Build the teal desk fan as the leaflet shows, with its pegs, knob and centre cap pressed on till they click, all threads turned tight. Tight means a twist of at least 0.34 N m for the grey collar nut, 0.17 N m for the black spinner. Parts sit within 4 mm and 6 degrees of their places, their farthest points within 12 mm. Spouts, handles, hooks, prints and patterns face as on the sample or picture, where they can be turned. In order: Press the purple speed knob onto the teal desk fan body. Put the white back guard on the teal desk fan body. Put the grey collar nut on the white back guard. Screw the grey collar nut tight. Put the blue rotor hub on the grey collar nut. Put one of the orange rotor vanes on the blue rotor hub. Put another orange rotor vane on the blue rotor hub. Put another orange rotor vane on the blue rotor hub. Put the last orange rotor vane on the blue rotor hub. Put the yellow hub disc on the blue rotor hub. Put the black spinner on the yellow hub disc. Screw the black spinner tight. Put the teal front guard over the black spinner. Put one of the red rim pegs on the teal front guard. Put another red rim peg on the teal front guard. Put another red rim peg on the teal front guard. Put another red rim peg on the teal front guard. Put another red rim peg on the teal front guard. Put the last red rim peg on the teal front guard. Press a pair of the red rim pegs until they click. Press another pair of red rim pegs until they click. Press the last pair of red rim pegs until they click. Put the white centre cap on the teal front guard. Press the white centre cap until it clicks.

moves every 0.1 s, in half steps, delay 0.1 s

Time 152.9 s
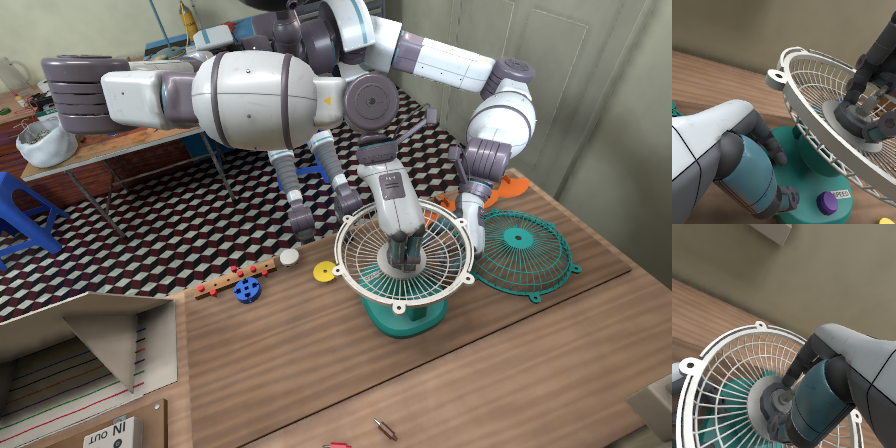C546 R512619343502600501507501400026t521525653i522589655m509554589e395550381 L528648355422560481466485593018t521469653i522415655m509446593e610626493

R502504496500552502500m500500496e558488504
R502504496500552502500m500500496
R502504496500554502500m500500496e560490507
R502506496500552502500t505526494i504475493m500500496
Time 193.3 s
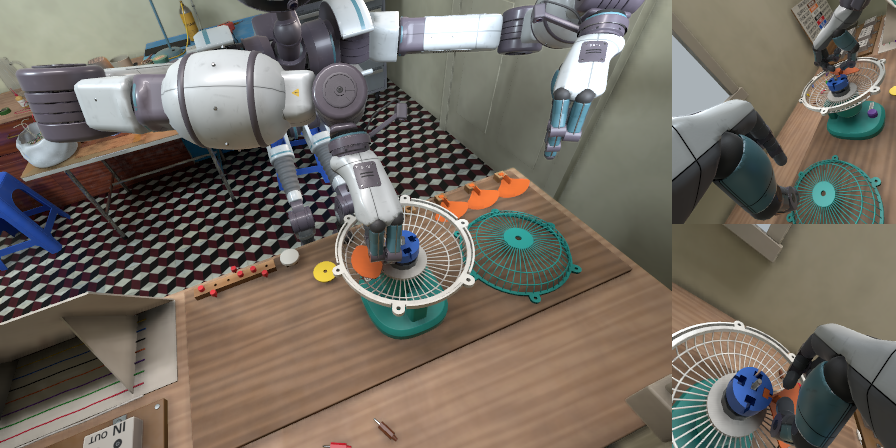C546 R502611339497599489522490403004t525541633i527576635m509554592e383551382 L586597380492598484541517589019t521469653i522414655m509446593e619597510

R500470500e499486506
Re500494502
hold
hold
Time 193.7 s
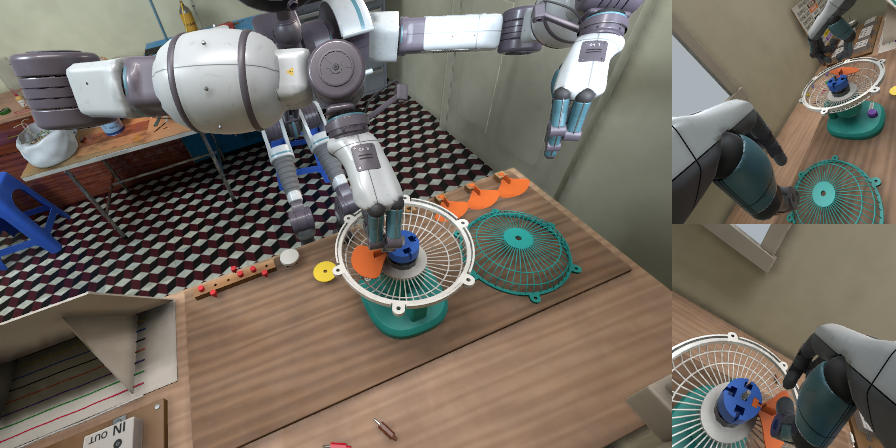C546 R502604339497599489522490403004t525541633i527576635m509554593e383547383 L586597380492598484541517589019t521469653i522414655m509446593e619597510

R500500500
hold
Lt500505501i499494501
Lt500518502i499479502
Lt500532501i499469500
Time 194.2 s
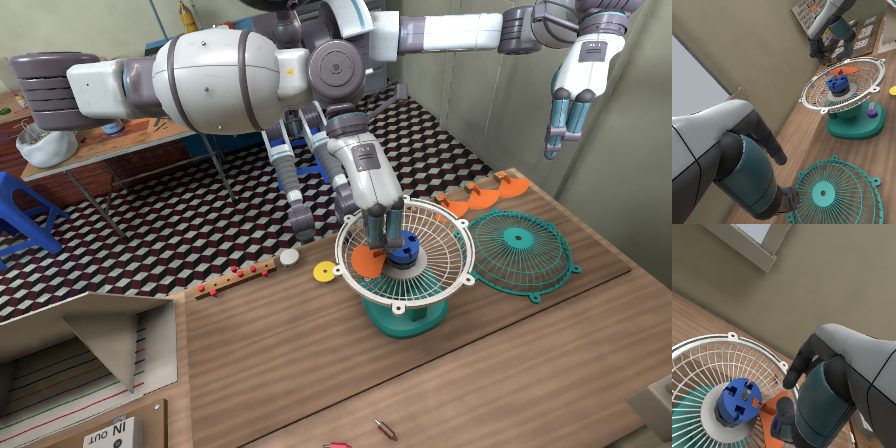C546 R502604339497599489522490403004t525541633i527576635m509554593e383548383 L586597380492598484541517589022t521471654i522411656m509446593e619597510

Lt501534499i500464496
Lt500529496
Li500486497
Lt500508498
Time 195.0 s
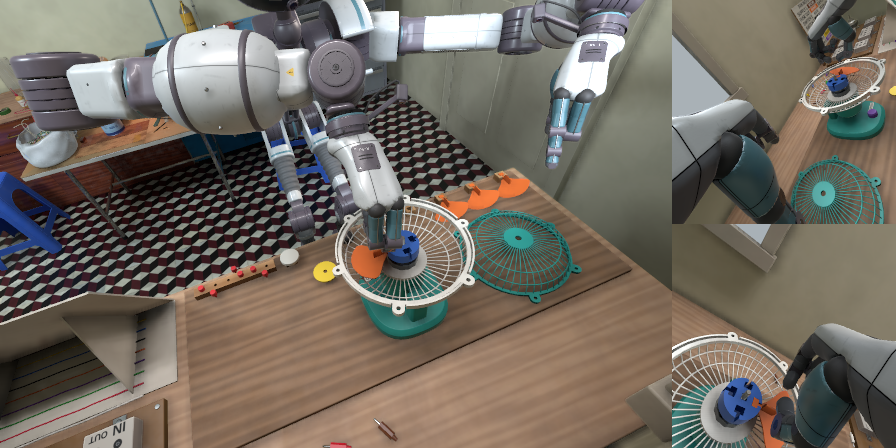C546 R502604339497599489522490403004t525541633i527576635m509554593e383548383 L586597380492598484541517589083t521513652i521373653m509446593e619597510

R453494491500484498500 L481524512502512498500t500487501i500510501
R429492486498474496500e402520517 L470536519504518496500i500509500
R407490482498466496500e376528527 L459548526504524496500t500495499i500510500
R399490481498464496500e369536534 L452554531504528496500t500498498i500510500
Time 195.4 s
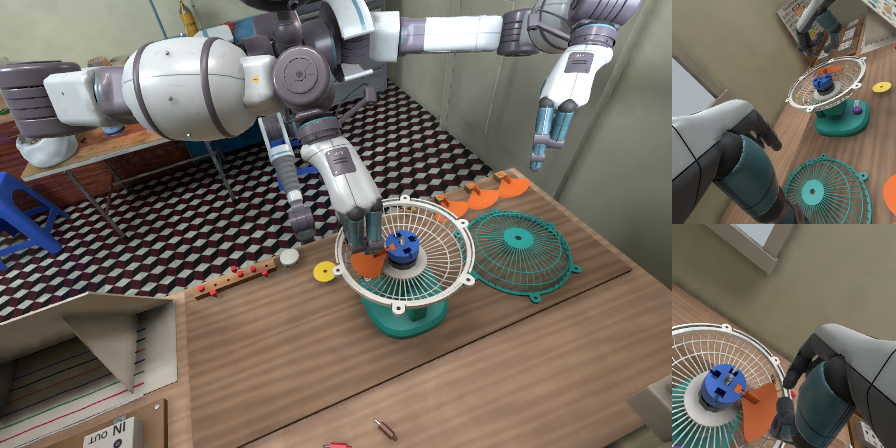C546 R492603337500599488535488407004t525541633i527576635m509554593e371550385 L582602383493599487550515585061t521498654i521387655m509446593e619599511

R401492481500464496500e375546537 L454558533506530497500t500495499i500510494
R407492482500464496500e389542540 L454562531506530497500t500492500i501511489
R425492484500470496500 L453560529506530497500t500491498i502510484
R447494488500480498500 L452560531506530497500t501490493i503509486
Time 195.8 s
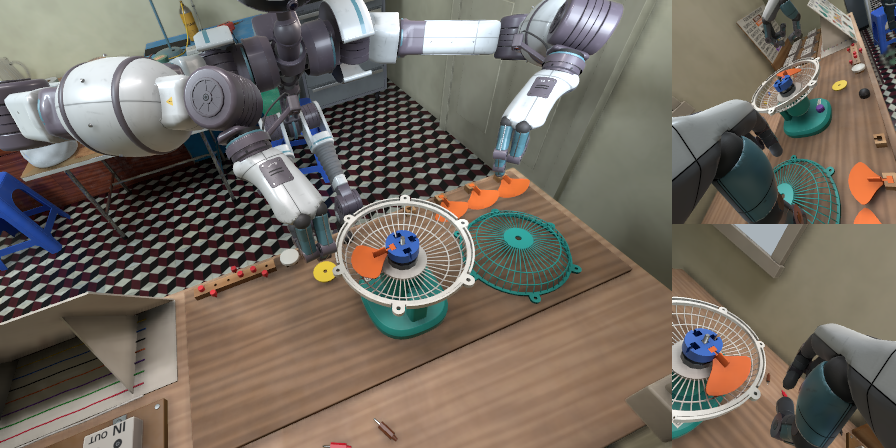C546 R473601333505599487556486419004t525541633i527576635m509554593e347558392 L572614390493599491566511574048t521492653i522402647m509446593e619603513

R464496494502486498500 L452558533505532494500t502489485i503509491
R470496495502488498500 L454562533505532494500t502489482i502509496e498514498
R457496491500484498500 L452562531505530494500t501491486i501510499
R433492485500476498500 L452558531506530497500t500491493i501510500
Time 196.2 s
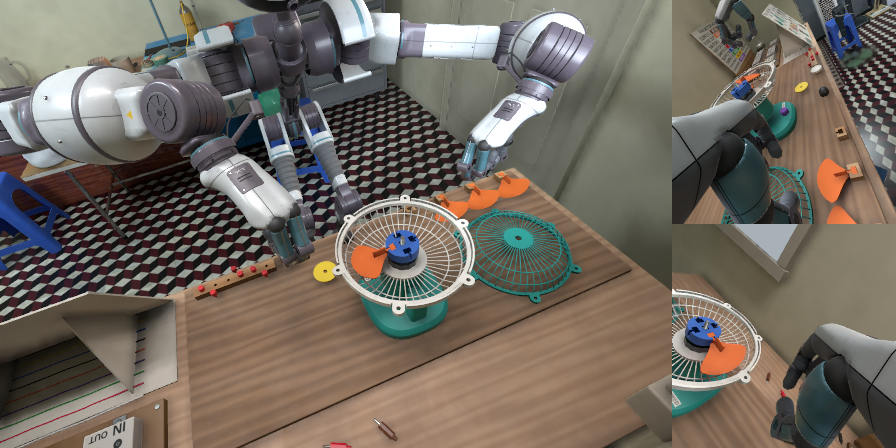C546 R466600332508599488565486425004t525541633i527576635m509554593e338562396 L563626396496600495581506558028t524478637i525413635m509446593e619606513

R412492480500468496500e433532541 L450558531505530494500t500491498i500505500
R402490479500464496500 L450558531505530494500t500492500i500505500
R402488479500464496500 L459560526505524494500t500494500i500503500
R406488480502466496500 L474558519504516498500t500493500
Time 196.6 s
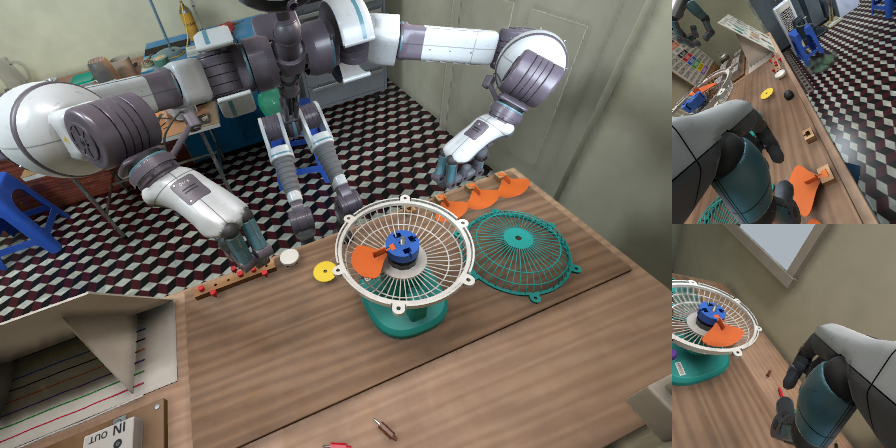C546 R448598328513599490579484441004t525541633i527576635m509554593e326569403 L553638403499600499591501540014t524468633i526421635m509446593e618610511

R421494483502470496500 L487550509502508500500t500501500
R443496488502478498500 L496536504500504500500t501500499i501503499m500500498
R469498493502488500500e491500509 L500520500t500501500i500501500m499500500
R488498497e500492502 L502508500t500496500i500499500
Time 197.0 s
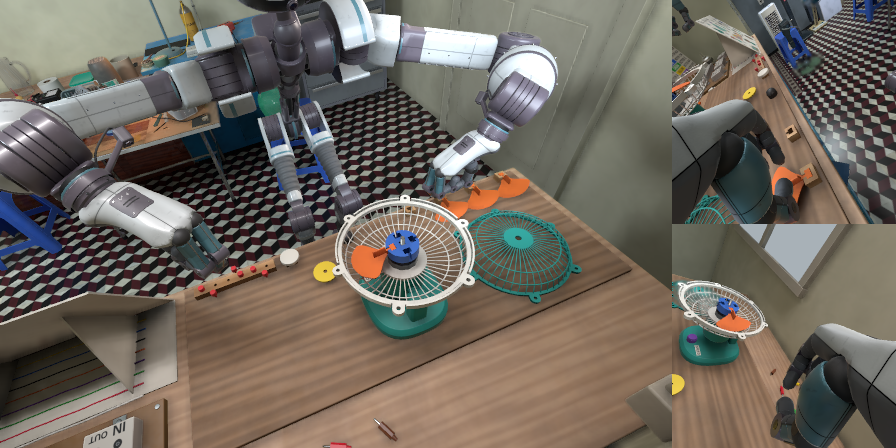C546 R434597326517598493588482456004t525541633i527576635m509554593e318575409 L551647404500600500594500535010t524466633i527424635m509446592e618614511

Re500498500 Lt500496500i500499500m500500501
L500500500t500499500i500501500
R500500500500500500500 Lt500498499i500504499m501500498
Lt500498500i500499500m500499500
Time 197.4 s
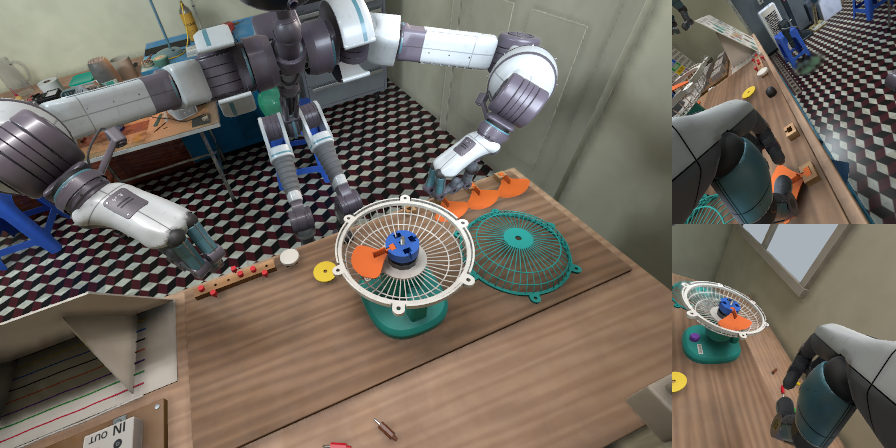C546 R434596325517598493588482457004t525541633i527576635m509554593e318575409 L551647404500600500594500535007t524463633i527424635m509446593e618614511

R500500500 L500502500i500498500m500500501
L500512500m500500501
L500522500502502500500
L500530500
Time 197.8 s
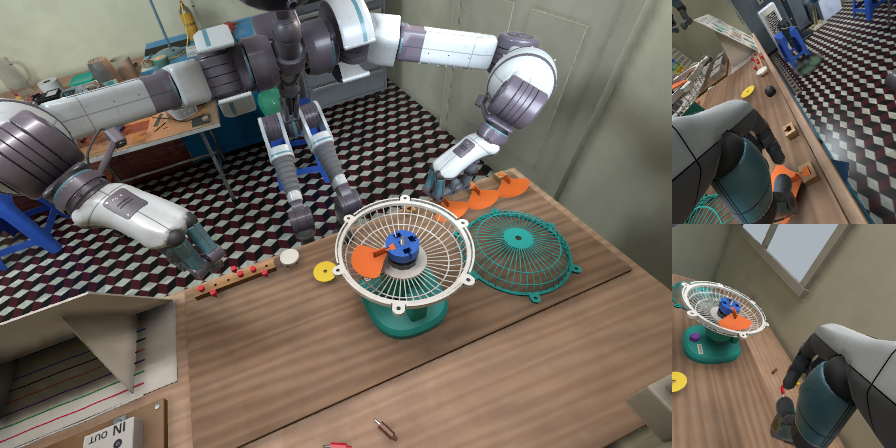C546 R434596325517598493588482457004t525541633i527576635m509554593e318575409 L551649404500600500594500535006t524461633i527423635m509446593e618614511

L500530500
L500528500
L500524500
hold
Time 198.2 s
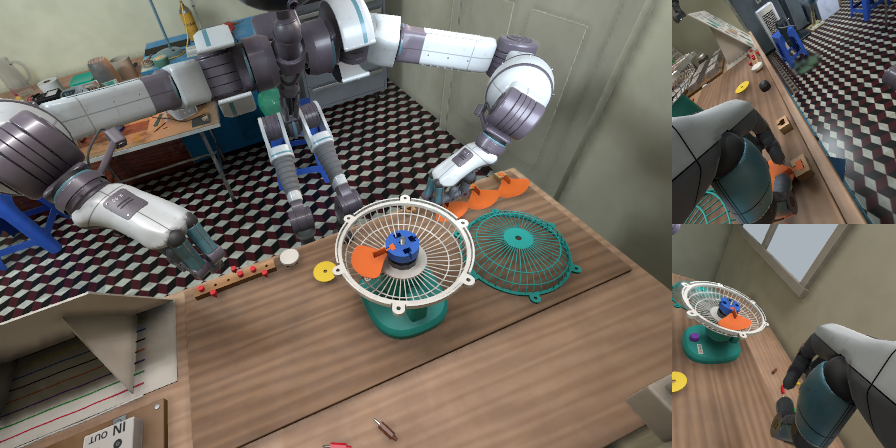C546 R434596325517598493588482457004t525541633i527576635m509554593e318575409 L551655404500600501594500534006t524460633i527423635m509446593e617616511

L500506500
hold
hold
hold
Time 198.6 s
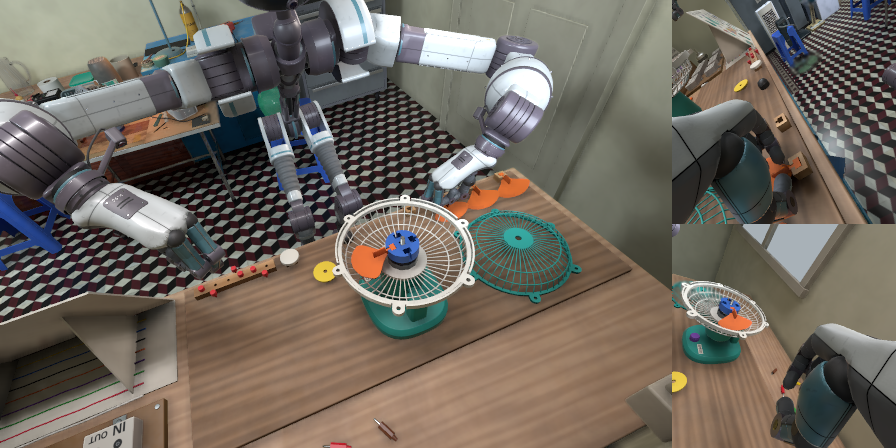C546 R434596325517598493588482457004t525541633i527576635m509554593e318575409 L551656404500600501594500534006t524460633i527423635m509446593e617617512

Lt500496500i500503500
Lt500495500i500504500
Li500504500
Lt500497500i501505500
Lt500497500i501504500
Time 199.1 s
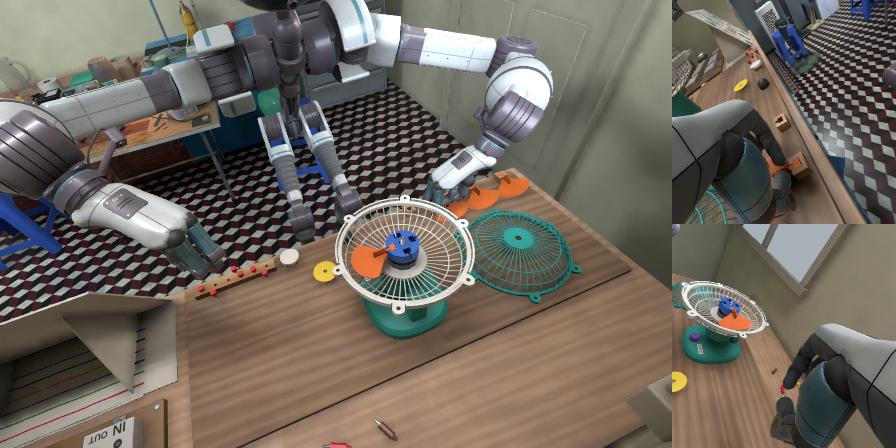C546 R434596325517598493588482457004t525541633i527576635m509554593e318575409 L551656404500600501594500534000t524456633i527426635m509446593e617617512

Lt500497500i501504500
Lt500501500i500504500
Lt500502500i500504501
Lt500499499i500501499
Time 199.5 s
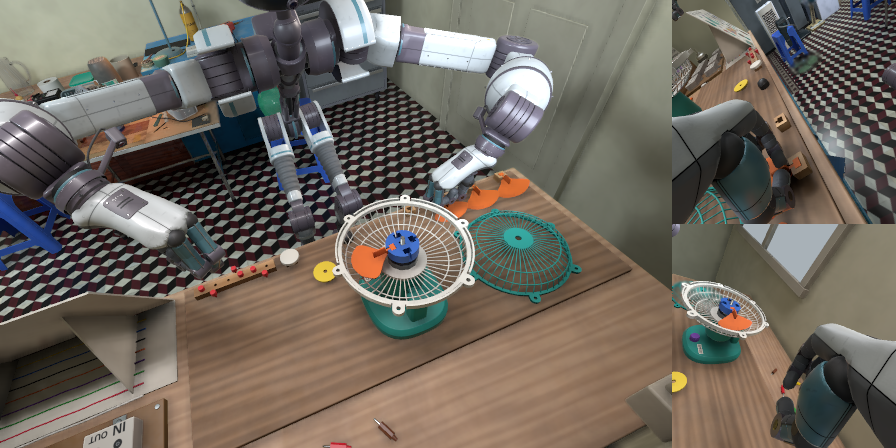C546 R434596325517598493588482457004t525541633i527576635m509554593e318575409 L551656404500600501594500534000t524454633i528431635m509446593e617617512

Lt501494497i501503497m500500497
Lt501490496i501506496m500501496
Lt501491496i501507496
L500494500m500500496e502492498
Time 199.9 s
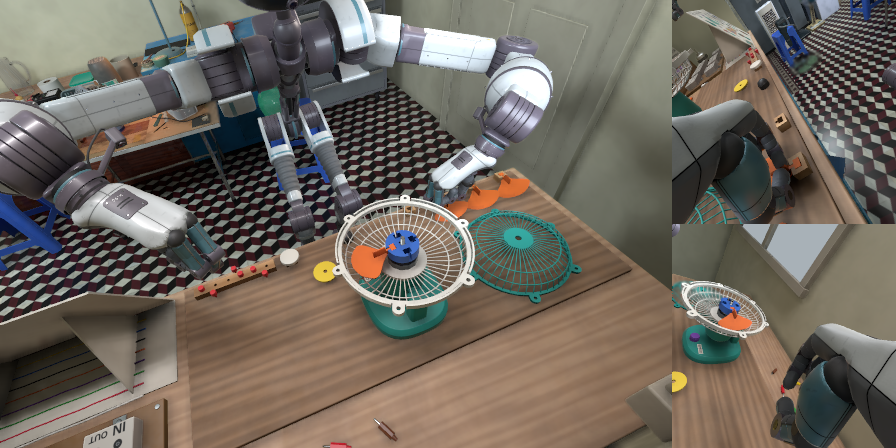C546 R434596325517598493588482457004t525541633i527576635m509554593e318575409 L551656404500600501594500534000t524453632i528433634m509446591e617617512

L500488500t501492497i502508496m500500496e502488496
L500480500m500500496
L500476500m500500496
L500472500
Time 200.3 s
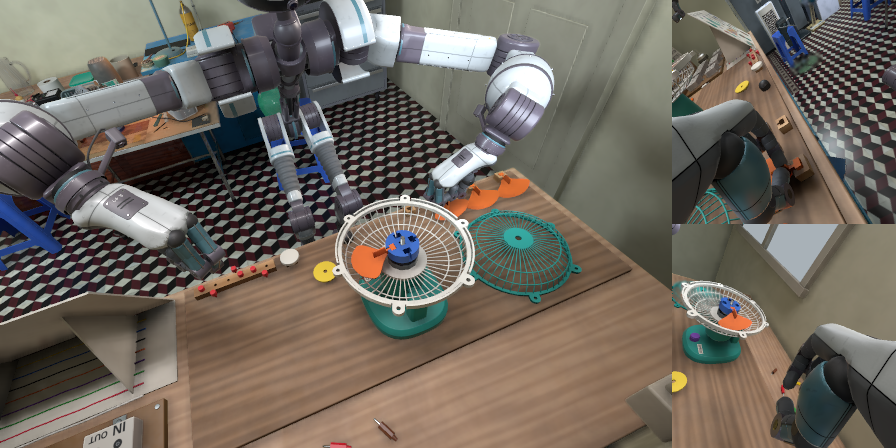C546 R434596325517598493588482457004t525541633i527576635m509554593e318575409 L551654404500600501594500535000t525452632i528433635m509446586e617616511

L500472500m500500496
L500478500
Lt501492496i501509495m500500497
hold
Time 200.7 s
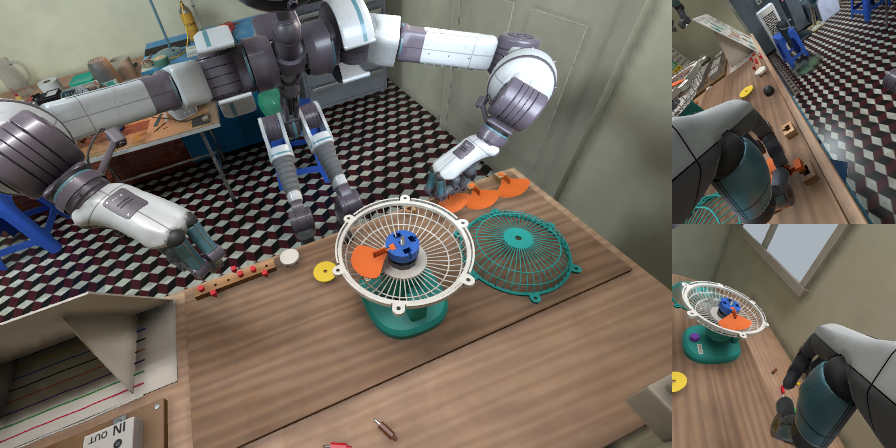C546 R434596325517598493588482457004t525541633i527576635m509554593e318575409 L551649404500600500594500534000t524452632i529433635m509446582e618614511

Lm500499498
L500500500
L498496498500496500500
L493484491500482500500
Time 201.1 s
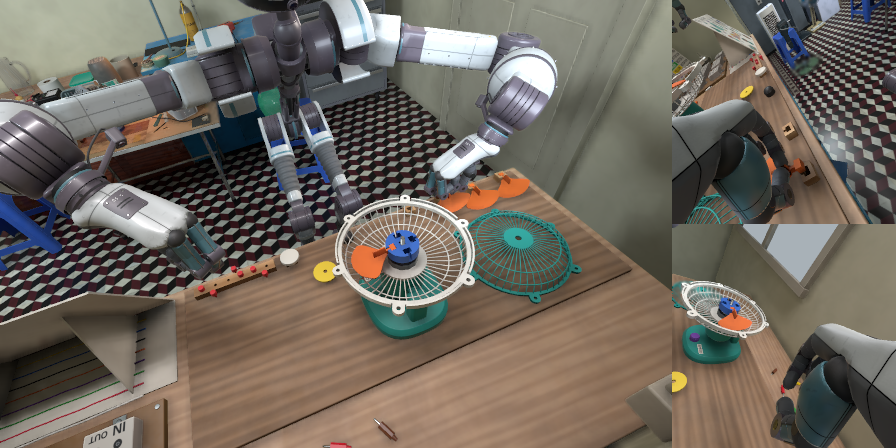C546 R434596325517598493588482457004t525541633i527576635m509554593e318575409 L551648404500600501594500535000t524452632i529433635m509445579e618614511

L488470485498464500500
L480458478498446500500
L477450473498436500500
L475448471498432502500e506470503
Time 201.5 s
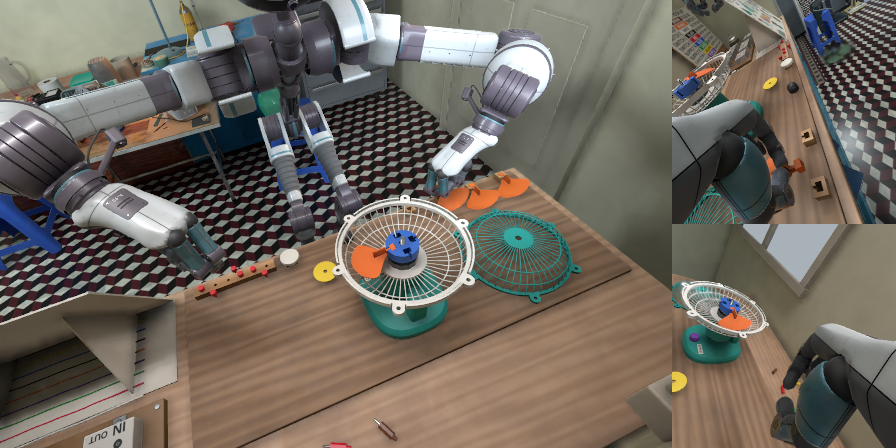C546 R434596325517598493588482457004t525541633i527576635m509554593e318575409 L549643402500600500584500554000t524452632i529433635m509445579e618612512

L477446469496432502500
L477446471496432500500
L475446471496432500500
L473448471498430500500
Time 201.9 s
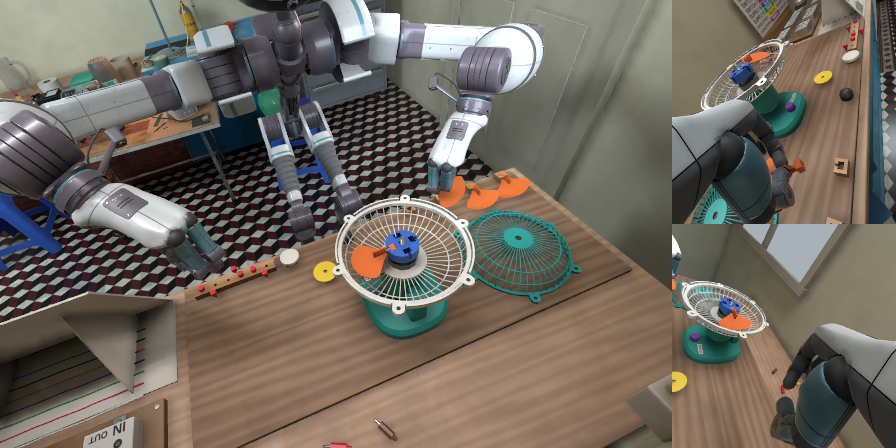C546 R434596325517598493588482457004t525541633i527576635m509554593e318575409 L543632395500600500546500589000t524452632i529433635m509445579e619607509

L475448469498430500500
L475446469498432498500e483474420
L475448471498432498500e476468411
L475448471498432498500e467462400
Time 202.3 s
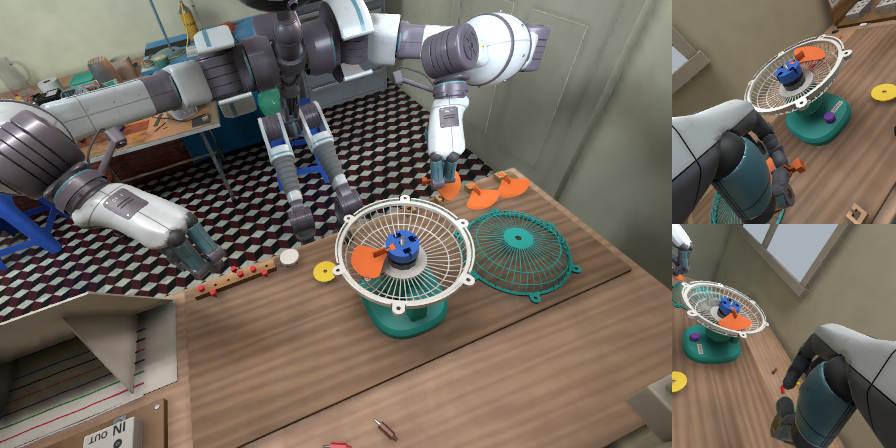C546 R434596325517598493589482457004t525541633i527576635m509554593e318575409 L539621389500600499500501600000t524452632i529433635m509445579e616603497

L473448469498432498500
L473452467498432496500e450456386
L472456465500430496500e447422394
L468462464500430496500e446388407
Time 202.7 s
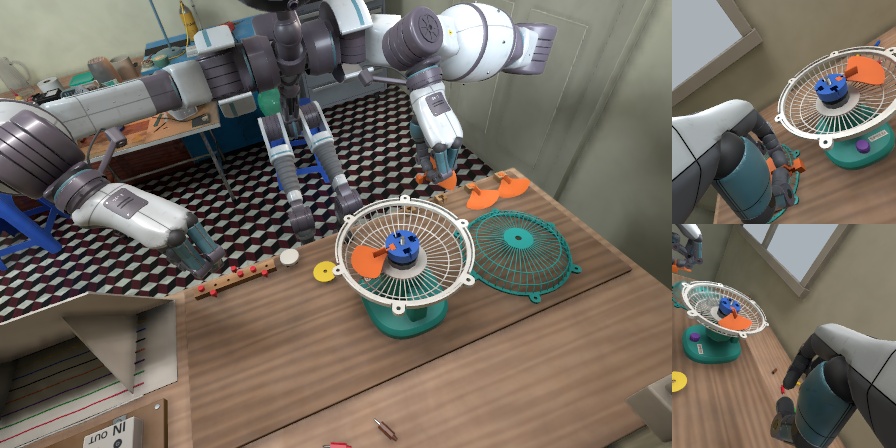C546 R434596325517598493589482457004t525541633i527576635m509554593e318575409 L534612383501600498455502589000t524452632i529433635m509445579e609596477

L468466462500432496500e437370417
Re500500500 L466472460500432496500e426372419
L464478458502432496500e418378425
L463486454502432496500e403374429
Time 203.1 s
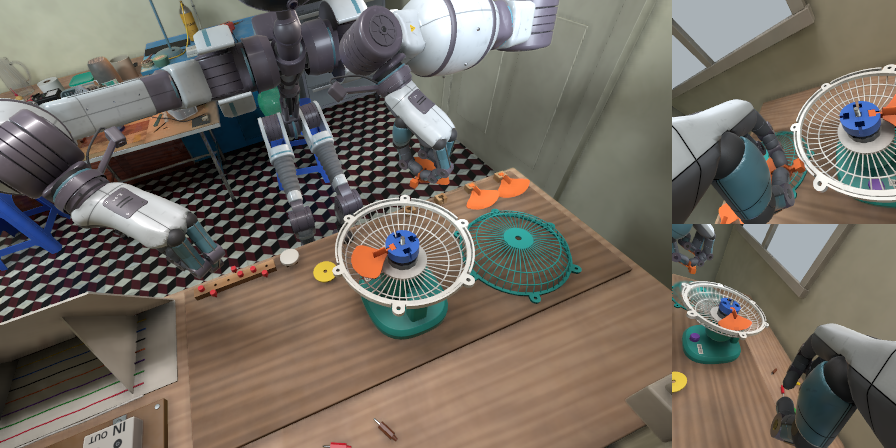C546 R434596325517598493589482457004t525541633i527576635m509554593e318575409 L527606376503600500419503558000t524452632i529433635m509445579e597573460

L461492449502432496500e392374436
L461494449500432496500e384384441
L459496449500432496500e377400444
L459498451500432498500e373420446
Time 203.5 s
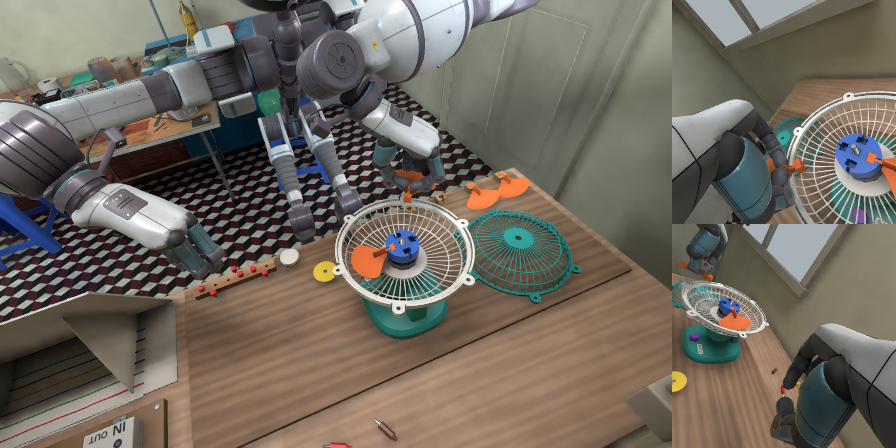C546 R434596325517598493588482457004t525541633i527576635m509554593e318575409 L520604366504600503401504515000t524452632i529433635m509445579e576549447

Re500494502 L461502449500434498500e373438448
L463508452500436498500e377456452
L467516456500444498500e390476456
L479528474500466498500e433498468
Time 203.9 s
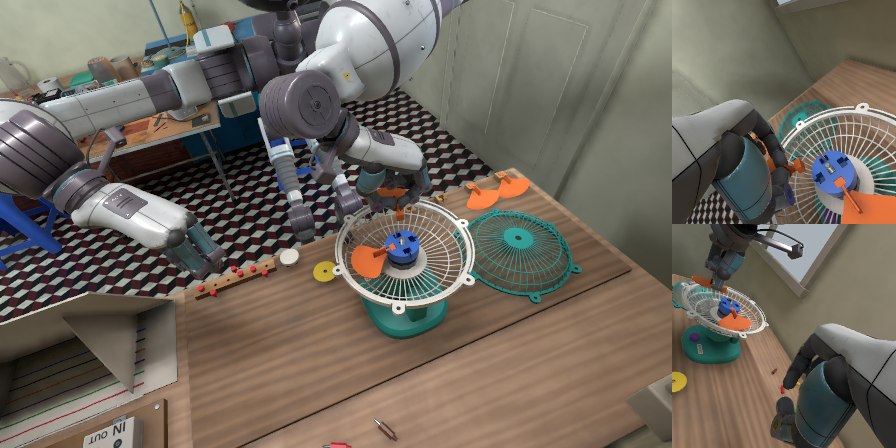C546 R434596325517598493588482457004t525541633i527576635m509554593e318575409 L512605356503600506405505469000t524452632i529433635m509445579e551536436

L491534489e476510483
L502528500500498500500t502492496i500508496m500499499
hold
hold
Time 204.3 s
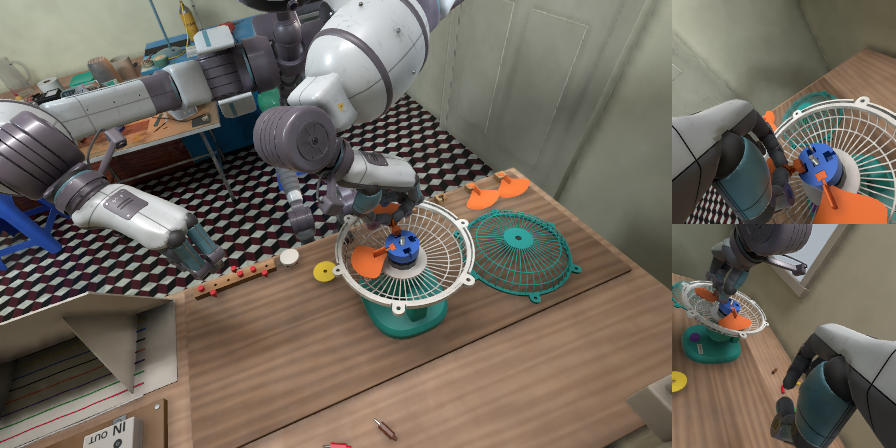C546 R434596325517598493588482457004t525541633i527576635m509554593e318575409 L510610354504600507409506460000t524452633i528433635m509445579e543537432

hold
hold
hold
L502504500498502500500
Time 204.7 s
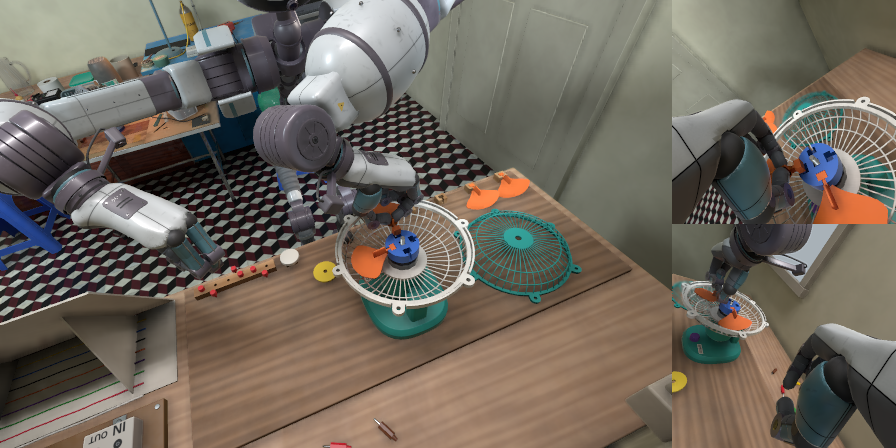C546 R434596325517598493588482457004t525541633i527576635m509554593e318575409 L510610354504600506409506460000t524452633i527433635m509444578e543537432

L502508498498502498500
L500510498
L498512498
L500512500
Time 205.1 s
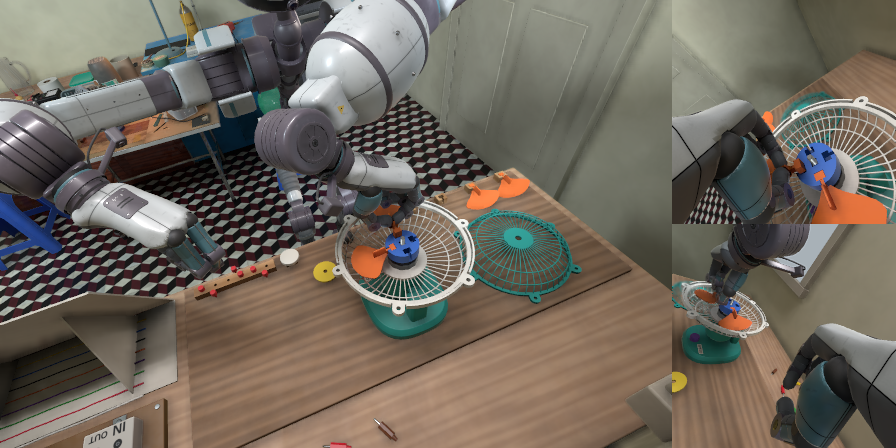C546 R434596325517598493588482457004t525541633i527576635m509554593e318575409 L510611354505600506408506460000t524452633i527433635m509444578e543537432

L500512500
L500508500
hold
hold
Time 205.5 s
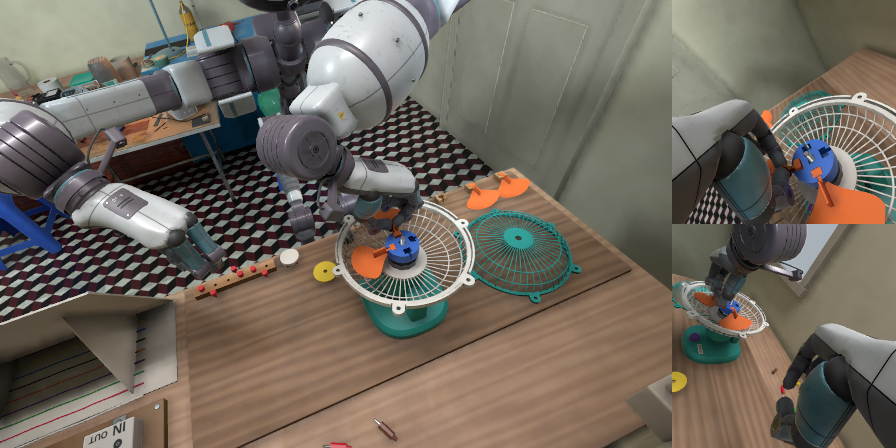C546 R434596325517598493588482457004t525541633i527576635m509554593e318575409 L510613354505600506408506460000t524452633i527433635m509444578e543538431

hold
L500504500
L500506500500498502500
L500508500
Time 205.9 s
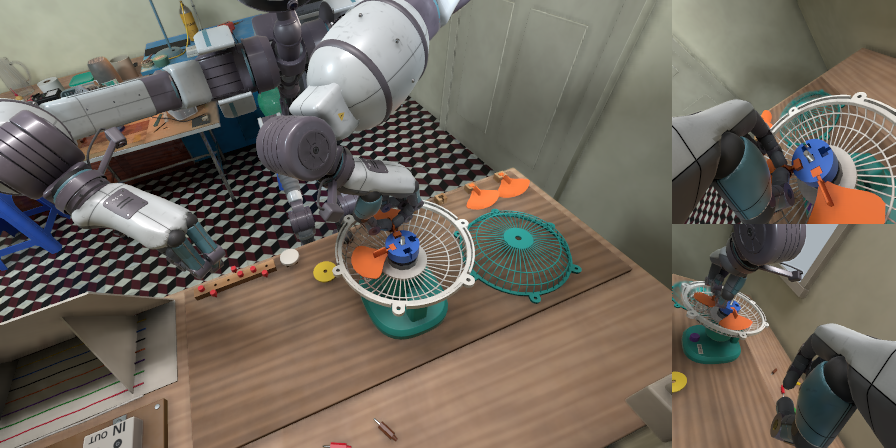C546 R434596325517598493588482457004t525541633i527576635m509554593e318575409 L510614354505600506408506460000t524452633i527433635m509444578e543539431

L500508500
L500506500
hold
hold
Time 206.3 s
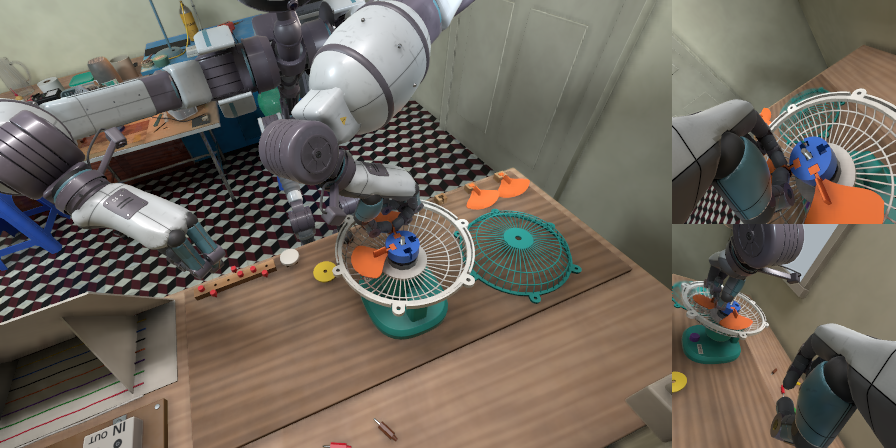C546 R434596325517598493588482457004t525541633i527576635m509554593e318575409 L510615353504600506409506460000t524452633i527433635m509444578e544540431

hold
Lt501496498i501504498
Lt500501500i500501500
Li500499500
Lt500501500
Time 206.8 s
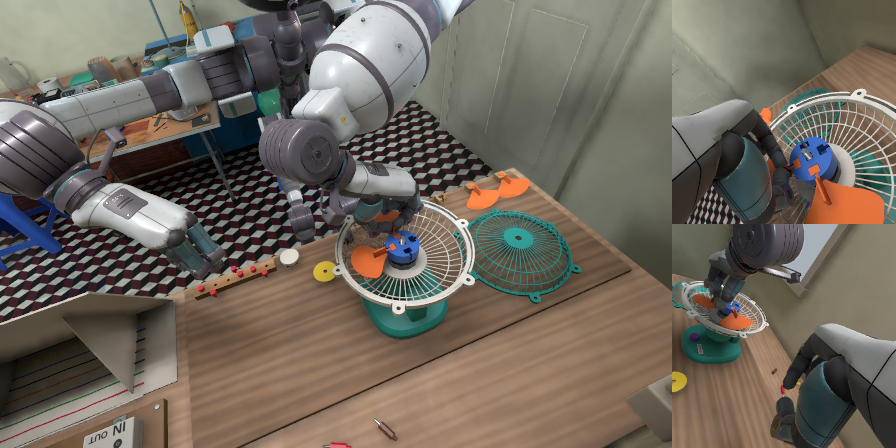C546 R434596325517598493588482457004t525541633i527576635m509554593e318575409 L510615353504600505409506460000t524453633i527432635m509444578e544540431

Lt500501500i500498500
Lt500502500
Lt500506500i499494500m500500502
Lt500507500i499493500m500501507
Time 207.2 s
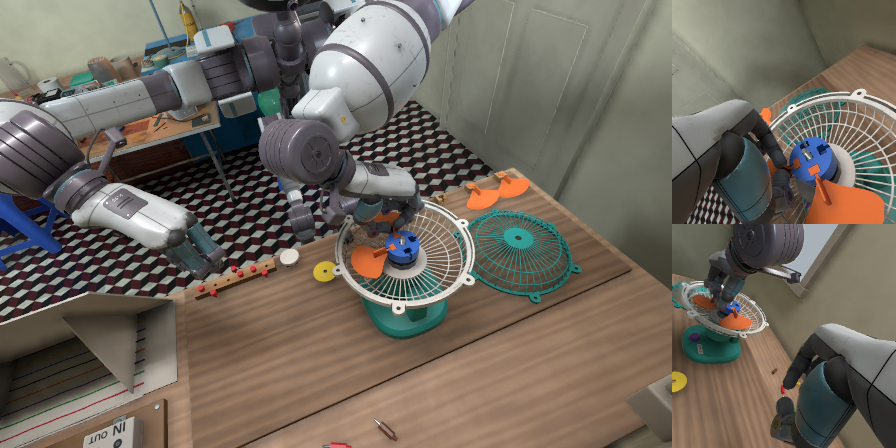C546 R434596325517598493588482457004t525541633i527576635m509554593e318575409 L510615353504600506409506460000t524455633i527430636m509444578e544540431

Lt500504500i499495500m500502509
Lm500502509
Lm500500507
Lm500499505
